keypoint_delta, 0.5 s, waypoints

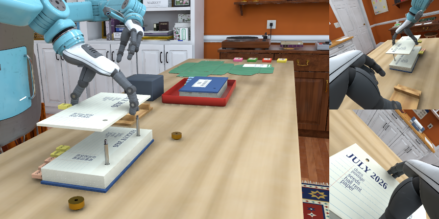R -133 196 716, 0 100 1, 96 1 -29, 96, tips 15 -24 117, 21 116 118, 4 116 120. L -126 135 1075, -31 86 -40, -53 19 83, 42, tips 15 -8 124, 15 -86 125, 6 -44 74. Base. Camera 309, -1 27 96, 100 2 0

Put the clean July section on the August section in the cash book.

R500516495502502500501500498t499514505i499483506m501490502 L500500500503499496498500504t500501500i500499500m500500499 B500500500
